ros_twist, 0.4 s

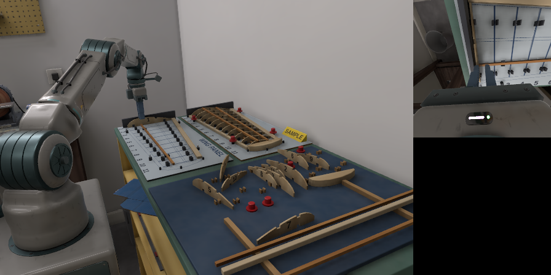R 385 617 50, 0 0 -100, 0 -100 0, 13. Base. Camera 161 -663 387, 34 88 -34, 92 -39 -7

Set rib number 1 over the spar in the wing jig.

twist: {linear: {x: 0.020, y: -0.063, z: 0.064}, angular: {x: 0.00, y: -0.01, z: 0.14}}
gripper: {position: 0.013}
cmd_vel: {linear: {x: 0.000, y: 0.000}, angular: {z: 0.000}}
